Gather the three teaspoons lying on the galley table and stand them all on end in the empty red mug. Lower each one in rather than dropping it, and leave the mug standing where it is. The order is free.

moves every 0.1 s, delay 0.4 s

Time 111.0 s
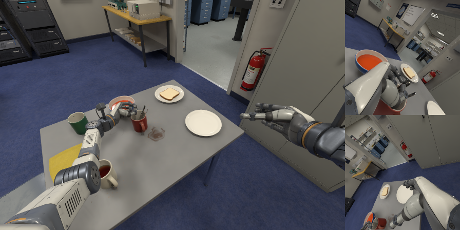C544 R554572328430534562571529564096t515488623i521606624m504606625r487607622l472604602e611564230 L456626392589524539540500409000t518465607i519446608m506457567r490459559l478459554e441597290

hold
hold
Lt500497498i501503498
Lt500499499i500501499
Lt500501500i500499500
Lt500503500i499497500
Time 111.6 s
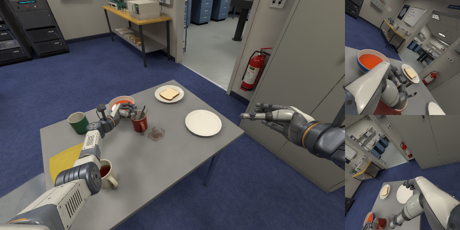C544 R554572328430534562571529564096t515488623i521606624m504606625r487607622l472604602e611564230 L456627392588524540541500409000t518465607i519446608m506457567r490459559l478459554e441597290

Lt500506502i499494500
Lt499512500i498485500m500500502r500500502l500500502
Lt499510500m500500505r500501504
Lt499506499m500500506r500501504l501502503
Lm500500505r500501505l501502503
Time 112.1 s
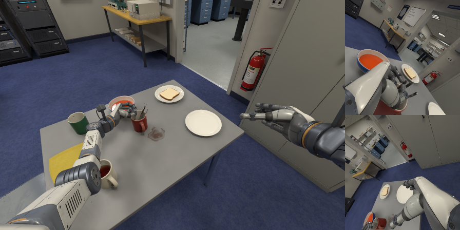C544 R554572328430534562571529564096t515488623i521606624m504606625r487607622l472604602e611564230 L456627392588524540541500409003t518467607i518443608m506457567r490459559l478459554e441597290

Li500499500r500500502l501501503
Lm500500502r500500502
L499499499l500500502
L496497498r500500501
L489493496499500503500
